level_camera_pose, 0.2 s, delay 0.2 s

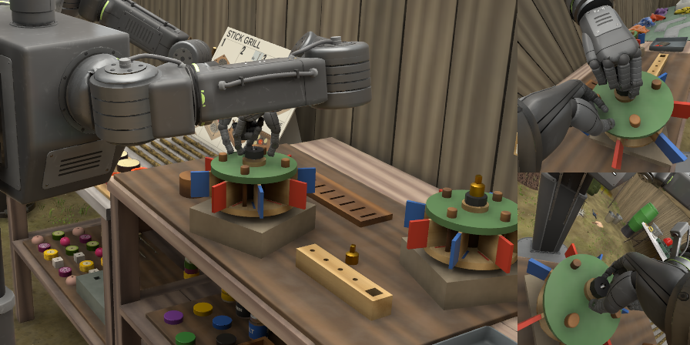R 10 531 1497, 0 100 -1, -100 0 4, 27, tips 12 12 104, 12 67 106, 5 36 62, -8 34 55, -18 32 50. L -23 548 1551, 0 91 -42, -100 0 -1, 6, tips 13 -25 104, 13 -52 105, 5 -37 62, -8 -34 56, -18 -33 50. Base. Camera 705, 1 36 93, 100 -3 0
R503633624500600499400500504027t500500500i500500500m500500500r500500500l500500500 L494637638500591458400500499006t500500500i500500500m500500500r500500500l500500500 B500500500

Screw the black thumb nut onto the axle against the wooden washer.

R502633625500600500400500504020t500505500i500494500r500500499l501500499 L494637638500591458400500499013t499503501i499496501
